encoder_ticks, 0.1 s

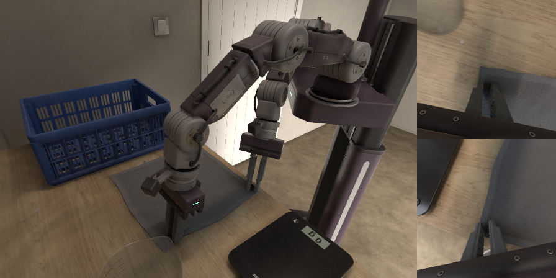R joints -69 75 50 5 34 -11, 264 386 898, 9 36 -93, 97 -23 0, 12. L joints 45 71 56 -1 44 3, 440 577 896, 11 12 -99, 75 -67 0, 14. Torso joints 747. Camera 316 932 1378, 12 -84 -52, -99 -16 2
1260,2901,2612,2104,2431,1923,12,2564,2850,2685,2041,2554,2085,14,747

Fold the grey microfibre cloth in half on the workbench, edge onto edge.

1262,2913,2594,2098,2442,1926,6,2559,2863,2662,2037,2569,2092,7,747
